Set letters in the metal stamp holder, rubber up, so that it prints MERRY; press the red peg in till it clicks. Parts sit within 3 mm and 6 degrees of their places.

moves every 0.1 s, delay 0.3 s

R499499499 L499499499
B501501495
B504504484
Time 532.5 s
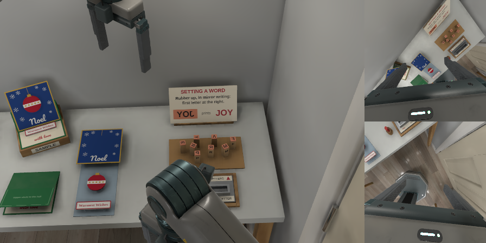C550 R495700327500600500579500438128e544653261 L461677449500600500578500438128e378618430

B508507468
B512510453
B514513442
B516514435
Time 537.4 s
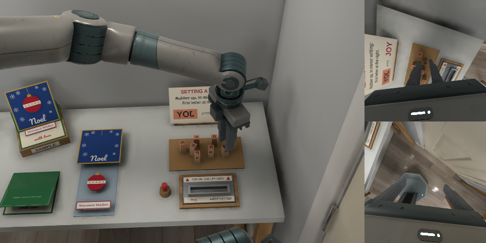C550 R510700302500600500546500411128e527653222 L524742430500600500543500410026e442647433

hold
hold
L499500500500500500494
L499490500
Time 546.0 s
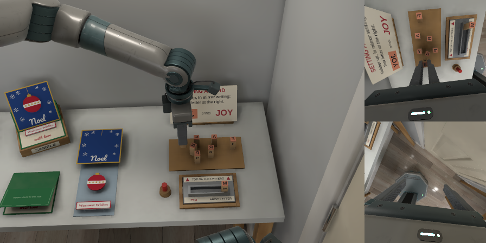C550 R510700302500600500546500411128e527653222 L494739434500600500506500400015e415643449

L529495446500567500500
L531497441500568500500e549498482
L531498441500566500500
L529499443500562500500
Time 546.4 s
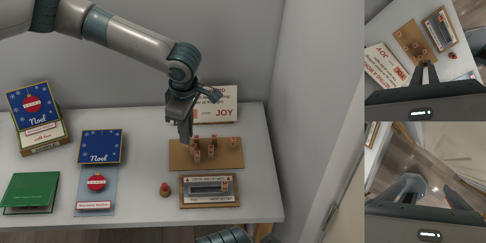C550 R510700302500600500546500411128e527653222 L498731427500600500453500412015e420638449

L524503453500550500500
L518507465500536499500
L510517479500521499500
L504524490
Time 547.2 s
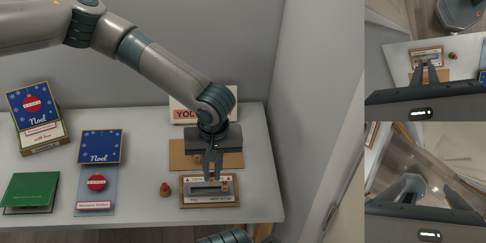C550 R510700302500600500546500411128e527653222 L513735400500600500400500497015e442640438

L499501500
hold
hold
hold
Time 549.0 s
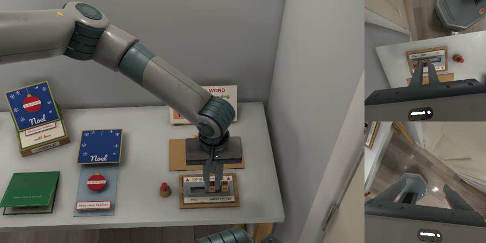C550 R510700302500600500546500411128e527653222 L513744399500600500400500498015e442645434

L499499500
L499488500
L499477502500501500506
L496474509500504500500
L492478521500508500500e492482516
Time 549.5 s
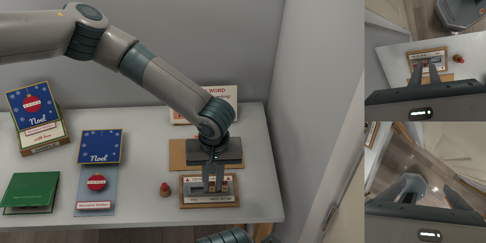C550 R510700302500600500546500411128e527653222 L513745399500600500400500498020e442645434

L486485538500515500500
L481490555500522500500
L477496566500527500500
L475502570500528500500
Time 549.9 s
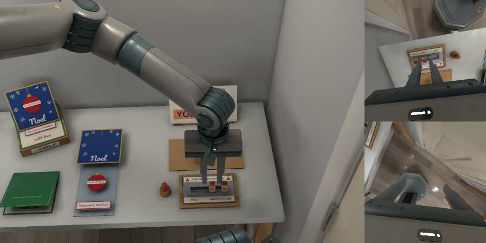C550 R510700302500600500546500411128e527653222 L512738402500600500400500502026e441641438

L478508561500525500500
L482512548500520500500
L489512530500513500500
L494509515
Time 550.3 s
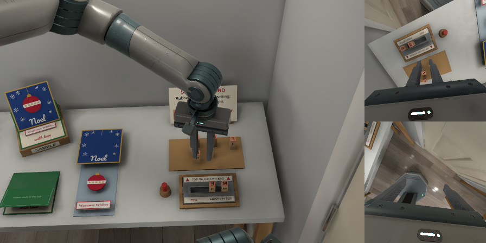C550 R510700302500600500546500411128e527653222 L506736421500600500404500528026e432635446

L497505506
hold
hold
L499500499
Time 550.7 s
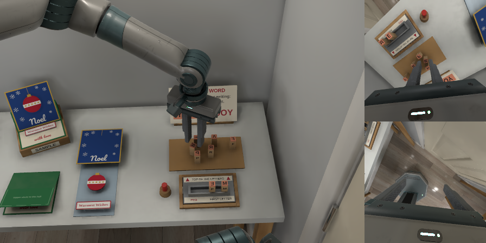C550 R510700302500600500546500411128e527653222 L502740433500600500410500544026e427635448

hold
hold
L500509499
L499518499
L499519499
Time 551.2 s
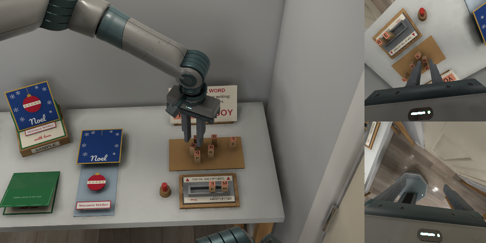C550 R510700302500600500546500411128e527653222 L502741434500600500411500545026e427635448

L499512499500501500484
hold
hold
hold
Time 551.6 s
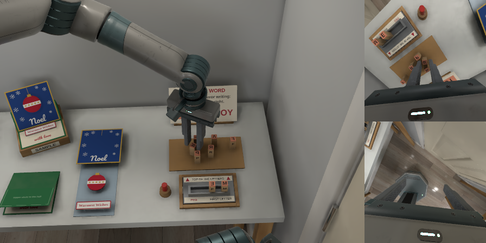C550 R510700302500600500546500411128e527653222 L502745434500600500411500545026e428637447

L499499499500500500494
L499490499e501492503
L499478499500499500500
L499467500500494500500
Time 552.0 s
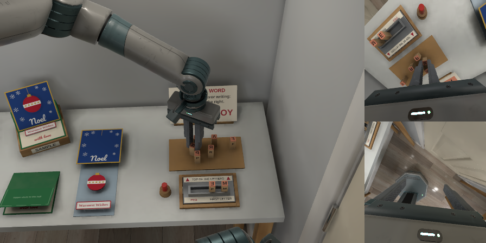C550 R510700302500600500546500411128e527653222 L502746434500600500411500546015e428638446

L499463499500487500500
L500465495500473500500
L501470489500459500500
L502480477500445500500e495518494
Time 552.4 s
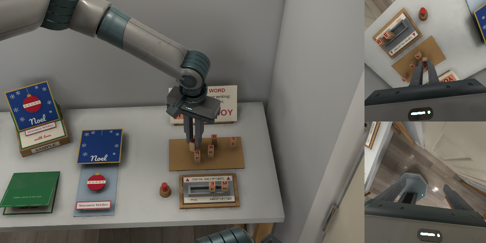C550 R510700302500600500546500411128e527653222 L502740433500600500410500543015e428635448

L504489467500436500500e493543482
L504495460500432500500e491560472
L504498457500431500500e497557469
L504499456500430500500e502547470
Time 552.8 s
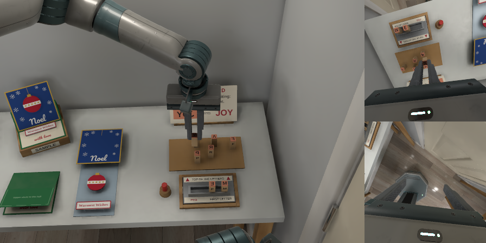C550 R510700302500600500546500411128e527653222 L503731429500600500400500498015e425633450

L505499454500430500500
L505499454500433500500
L505500456500437501500
L504502463500449501500
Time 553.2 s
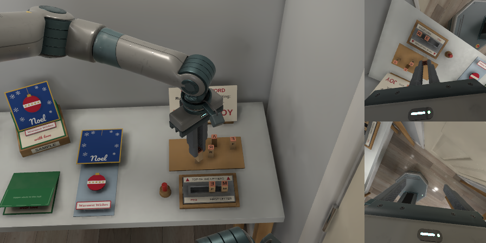C550 R510700302500600500546500411128e527653222 L504731416500600500429500430015e423650442

L503506471500462500500
L501514482500477500500
L500523491
L499524496
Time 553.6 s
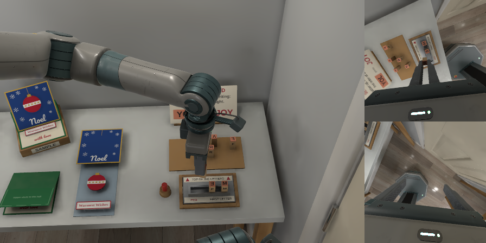C550 R510700302500600500546500411128e527653222 L506731402500600500486500401015e426660433

L499519499
L499510499
hold
hold
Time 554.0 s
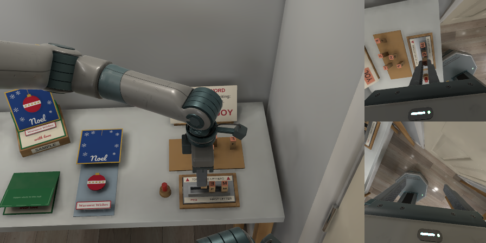C550 R510700302500600500546500411128e527653222 L506738399500600500501500400015e426664428

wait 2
L500501500
L500503499
L500505499
L500506499
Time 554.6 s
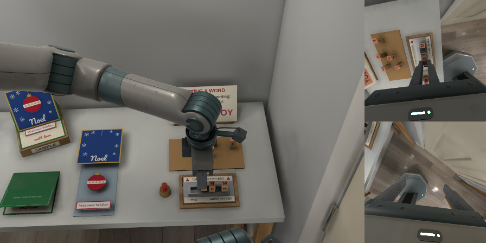C550 R510700302500600500546500411128e527653222 L506740399500600500501500400015e426665427

L500507500
L501506500
L502506499
L504503499
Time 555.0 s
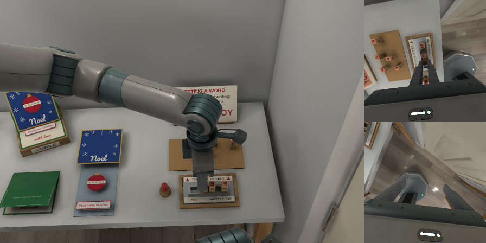C550 R510700302500600500546500411128e527653222 L506741399500600500501500400015e426666427

L505502499
L506501499
L506500499
L507499499
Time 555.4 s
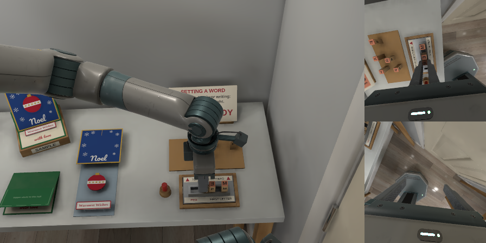C550 R510700302500600500546500411128e527653222 L507743399500600500501500400015e427667426

L507499499
L507500500
L505501500
L504501500
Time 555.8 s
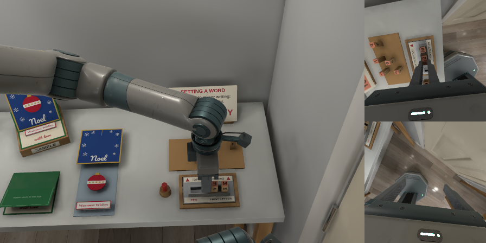C550 R510700302500600500546500411128e527653222 L509744399500600500501500400015e429666425

hold
hold
hold
L499500500500500500511
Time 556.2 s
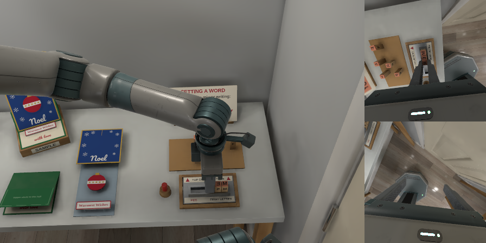C550 R510700302500600500546500411128e527653222 L511744399500600500501500400015e430666424

hold
hold
hold
L499496499
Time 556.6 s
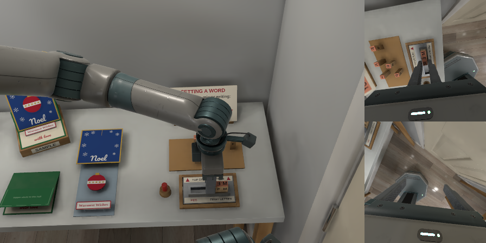C550 R510700302500600500546500411128e527653222 L512744399500600500501500400026e431666423

L499486500
L499477503
L499474518
L499479536500502499500
L498487558500503500500
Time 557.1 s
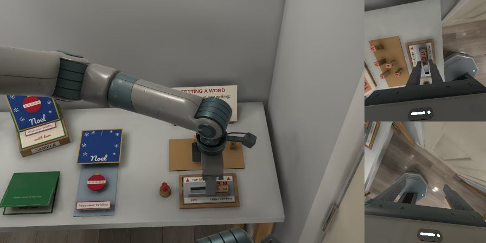C550 R510700302500600500546500411128e527653222 L512744399500600500501500400026e431666424

L498496571500505500500
L499505572500504500500
L498512560500504500500
L499513539
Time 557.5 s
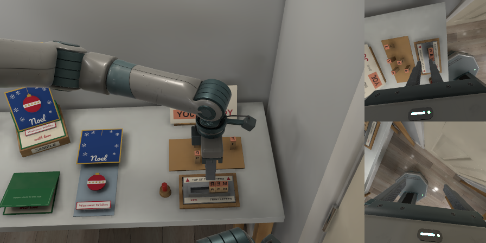C550 R510700302500600500546500411128e527653222 L512737408500600500499500400026e429662429

L499509520
hold
hold
hold
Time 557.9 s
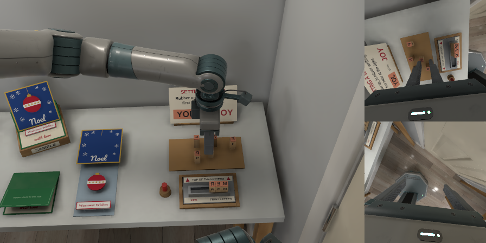C550 R510700302500600500546500411128e527653222 L512740428499600499495499400026e428658433

L499501500
L499510500
L499519500500501500500e506503494
L499518499
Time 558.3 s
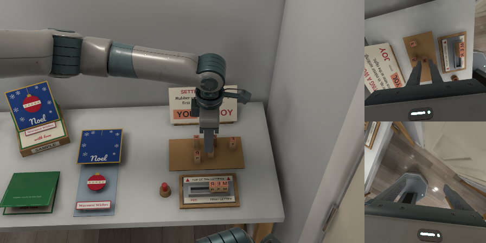C550 R510700302500600500546500411128e527653222 L512741430500600500495500400026e428658433

L500511499500501499484
hold
hold
L499502500500500500500
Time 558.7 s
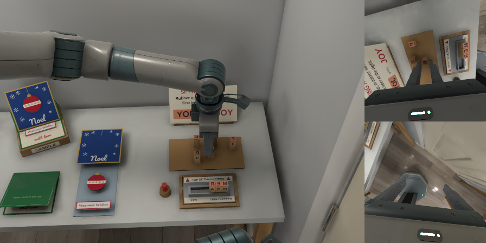C550 R510700302500600500546500411128e527653222 L512746430500600500494500400021e429659432

L499500500500500500494
L499491500
L499479499
L499468499
L498462498500499500500
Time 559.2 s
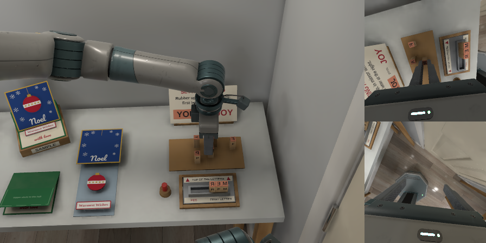C550 R510700302500600500546500411128e527653222 L512746430500600500494500400015e429659432

L497465490500498500500
L495470479500497500500
L493480462500497501500
L490489448500496501500
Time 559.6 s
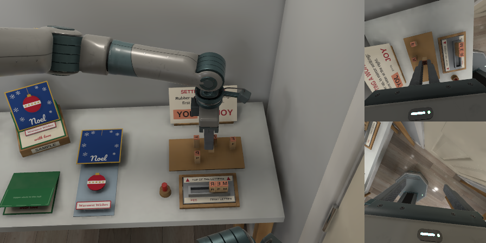C550 R510700302500600500546500411128e527653222 L512739430501600500494500400015e427656435

L488495437500496501500
L488499435500496500500
L490502443
L491508456499498500500
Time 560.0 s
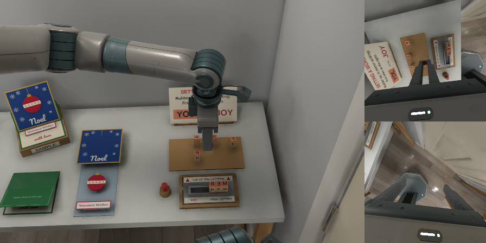C550 R510700302500600500546500411128e527653222 L510731421500600500497500400015e426657435

L495517473
L497524486
L498523495
L499516498
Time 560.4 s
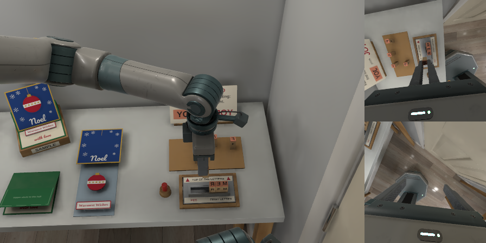C550 R510700302500600500546500411128e527653222 L507732402500600501501501400015e426662430

L499509499
hold
hold
hold
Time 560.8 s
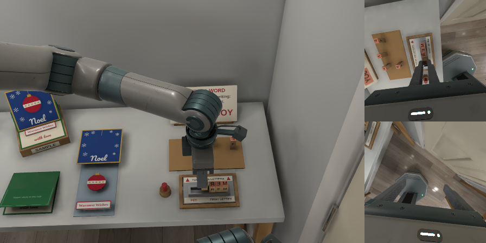C550 R510700302500600500546500411128e527653222 L506739399500600500501500400015e426665427

L499499500
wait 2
L499501500
L500503500
L500506500
L501506500
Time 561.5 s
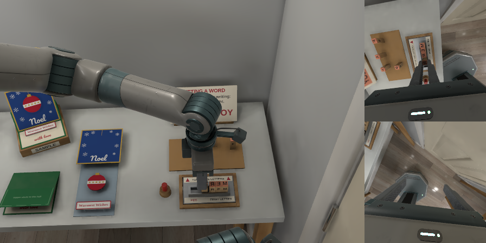C550 R510700302500600500546500411128e527653222 L506740399500600500501500400015e426666427

L502506500
L503506500
L503505500
L502505500
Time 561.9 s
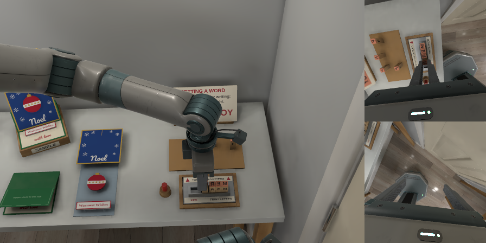C550 R510700302500600500546500411128e527653222 L506742399500600500501500400015e426666426

L500504500
L500503500
hold
hold
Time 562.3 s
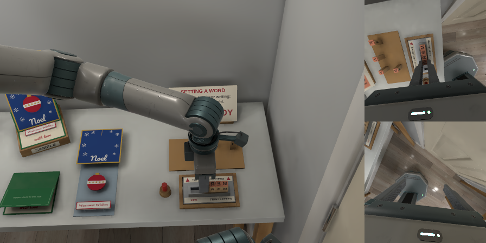C550 R510700302500600500546500411128e527653222 L507744399500600500501500400015e427667425

L499499500
hold
hold
hold
L499499500500500500511
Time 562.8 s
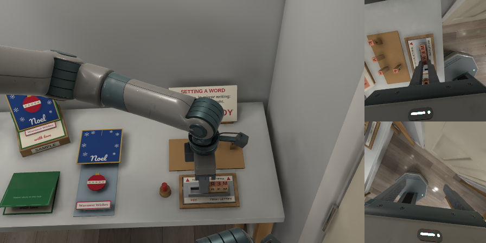C550 R510700302500600500546500411128e527653222 L507744399500600500501500400015e427667425

hold
hold
L500491499
L500481499
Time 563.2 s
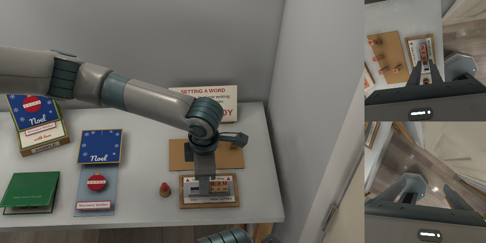C550 R510700302500600500546500411128e527653222 L507744399500600500501500400026e427667425

L499476503500504500500
L498480509500510500500
L496486522500523500500
L496490535500537500500
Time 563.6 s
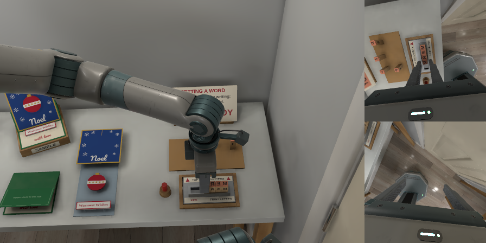C550 R510700302500600500546500411128e527653222 L508741399500600500501500400026e427666426

L495492547500549500500
L493495554500557500500
L492497558500561500500
L493500558500563499500
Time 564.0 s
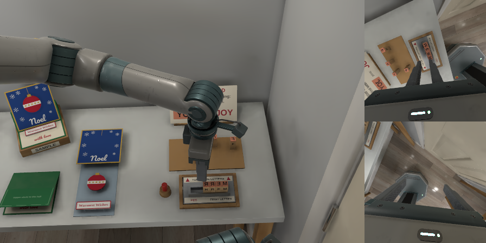C550 R510700302500600500546500411128e527653222 L507737406500600500474500403026e426662431

L493502557500561499500
L493505555500559499500
L494507547500551499500
L496509535500539500500
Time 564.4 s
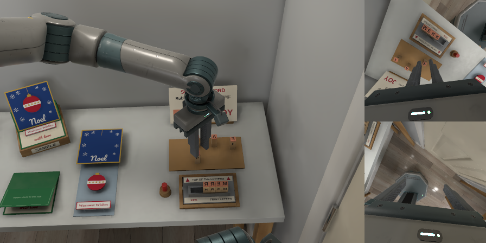C550 R510700302500600500546500411128e527653222 L505736425500600500420500440026e424652439

L497509522501525500500
L498508511
L499506504
hold
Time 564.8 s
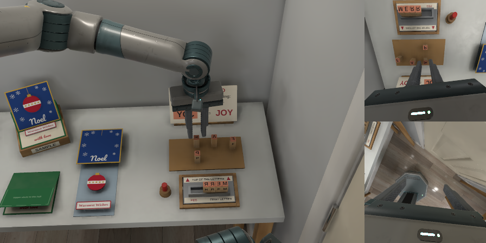C550 R510700302500600500546500411128e527653222 L504739439500600499401500489026e422647444

L499501499500501500500
hold
L499499499
hold
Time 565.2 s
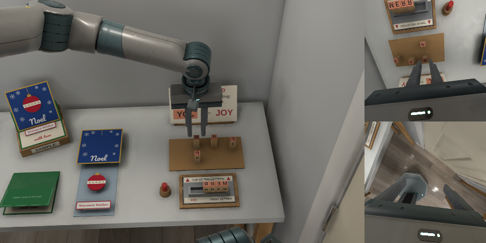C550 R510700302500600500546500411128e527653222 L504741441500600500400500497026e423647443

hold
L499505499500501500500
L499515499500502500500
L499519498500503500500
L499515499500502499484
L500507499
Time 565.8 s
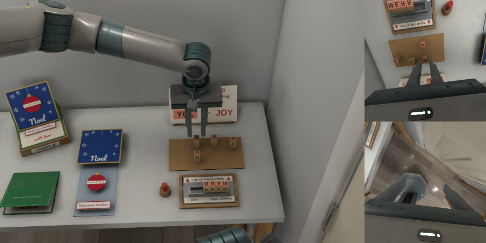C550 R510700302500600500546500411128e527653222 L504741441500600500400500497026e423647443

hold
hold
hold
L500494500500500500494
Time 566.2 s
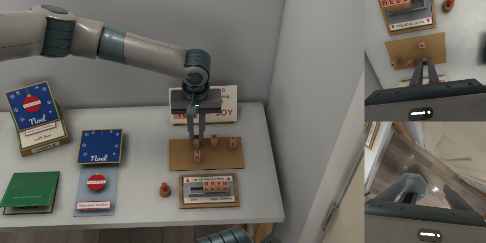C550 R510700302500600500546500411128e527653222 L504746441500600499400500500015e424649442

L499483500
L499471500500496500500
L499463499500490500500e498484511
L499464494500478500500
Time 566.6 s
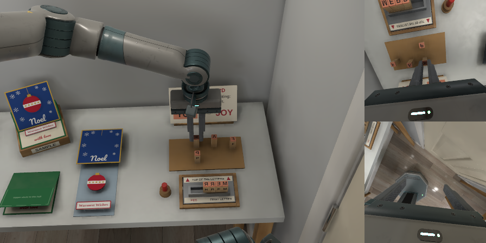C550 R510700302500600500546500411128e527653222 L504746441500600500400500500015e424649441

L499467486500464500500
L499476472500452500500e498508496
L498485458500445501500
L497494445500442501500
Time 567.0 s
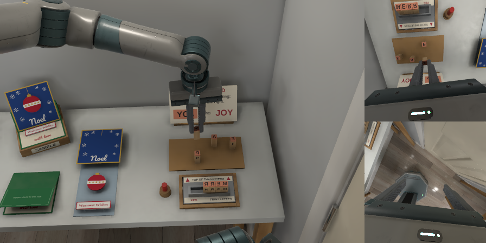C550 R510700302500600500546500411128e527653222 L504736440500600500401500485015e422645445

L498497438500441500500
L498499434500440500500
L498499433500441500500
L498500435499445500500
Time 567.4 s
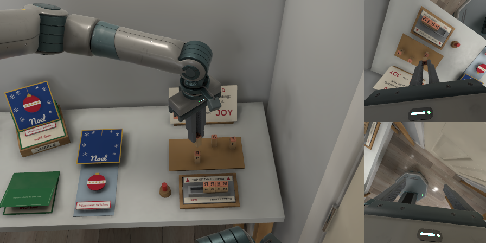C550 R510700302500600500546500411128e527653222 L503731427500600500426500432015e420649443

L498503447499456500500
L498509462499469500500
L498519478500482500500
L498525490
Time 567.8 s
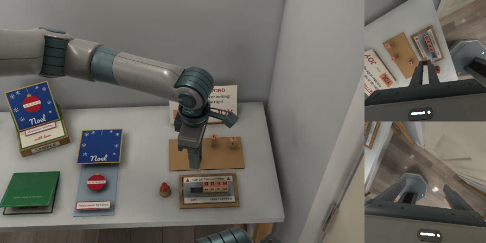C550 R510700302500600500546500411128e527653222 L503731406500600500480500402015e422659435

L498522496
L499514499
L499507499
hold
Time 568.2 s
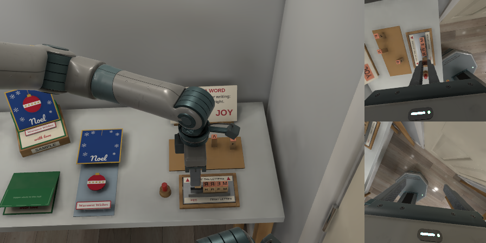C550 R510700302500600500546500411128e527653222 L502737399500600500501500400015e422666429

hold
hold
hold
L500501500
